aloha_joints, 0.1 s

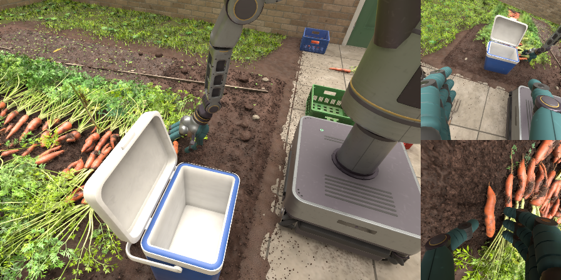R joints 73 95 -20 62 -11 -24 18, 123 -856 180, 8 -46 -89, 32 -83 45, 66, tips 0 -49 232, 37 46 234, 0 46 234, -37 46 234. L joints 35 65 24 99 21 32 -23, 644 15 682, 3 -81 -59, -95 -20 23, 202, tips 0 120 232, 37 -117 234, 0 -117 234, -37 -117 234. Torso joints 10. Camera 944 -427 1069, -71 -22 -67, -34 94 5
[0.612, 1.137, 0.413, 1.723, 0.359, 0.558, -0.402, 1.00, 0.000, 0.120, 0.232, 0.037, -0.117, 0.234, 0.000, -0.117, 0.234, -0.037, -0.117, 0.234, 1.277, 1.656, -0.343, 1.087, -0.190, -0.419, 0.320, 0.33, 0.000, -0.049, 0.232, 0.037, 0.046, 0.234, 0.000, 0.046, 0.234, -0.037, 0.046, 0.234, 0.010]

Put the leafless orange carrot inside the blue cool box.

[0.613, 1.138, 0.413, 1.721, 0.359, 0.561, -0.403, 1.00, 0.000, 0.120, 0.232, 0.037, -0.117, 0.234, 0.000, -0.117, 0.234, -0.037, -0.117, 0.234, 1.327, 1.755, -0.304, 0.845, -0.244, -0.271, 0.334, 0.33, 0.000, -0.048, 0.232, 0.037, 0.046, 0.235, 0.000, 0.046, 0.235, -0.037, 0.046, 0.235, 0.010]
